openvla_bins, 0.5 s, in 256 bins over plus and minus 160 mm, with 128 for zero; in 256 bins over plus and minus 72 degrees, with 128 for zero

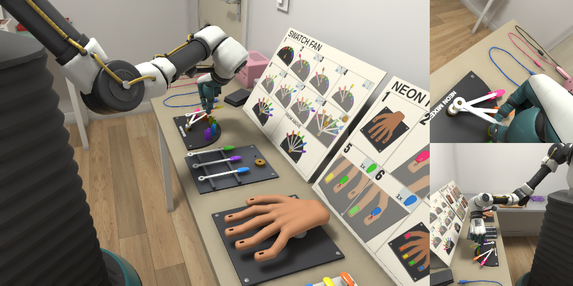R -25 -104 1003, -3 81 58, -44 -53 73, 0, tips 15 37 124, 16 55 126, 7 45 64, -10 42 57, -22 41 52. Base. Camera 1299, 0 -84 -54

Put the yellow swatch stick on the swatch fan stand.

128 129 133 129 128 128 0 128 128 128 128 128 128 128 128 128 128 128 128 128 128 128 128 128 128
